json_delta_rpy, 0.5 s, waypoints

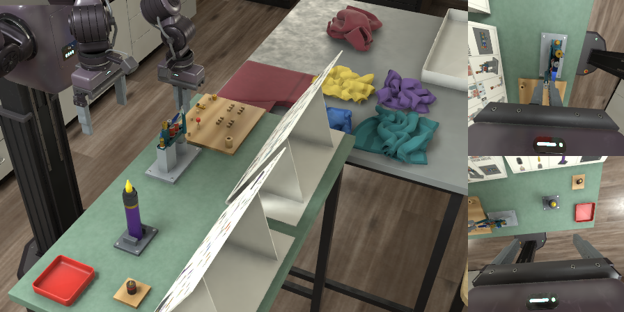R 441 -289 328, 0 0 -100, 0 -100 0, 110. L 458 -6 179, 0 0 -100, -100 -1 0, 11. Base. Camera 1134 -1083 1047, -34 69 -63, 90 44 0

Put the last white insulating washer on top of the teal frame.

{"left": {"position": {"x": -0.8, "y": 0.0, "z": -7.0}, "rotation": {"roll": 0.5, "pitch": 0.1, "yaw": 0.0}, "grip": 0.08}, "base": {"forward": 0.0, "left": 0.1, "turn_left": 0.0}}
